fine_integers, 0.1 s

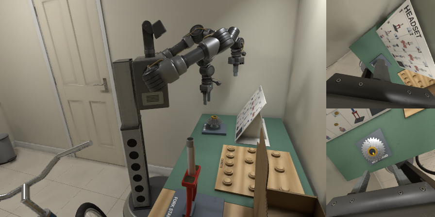R 400 33 981, 0 0 -100, -56 -83 0, 64. L 631 140 1124, 0 0 -100, 30 -95 0, 0. Base. Camera 79 -1183 1390, 2 94 -33, 100 -5 -8
40048,3337,98097,-30019,9161,-19,6357,63091,13998,112383,31018,4765,52,0,0,0,0

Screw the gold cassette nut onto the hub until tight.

done
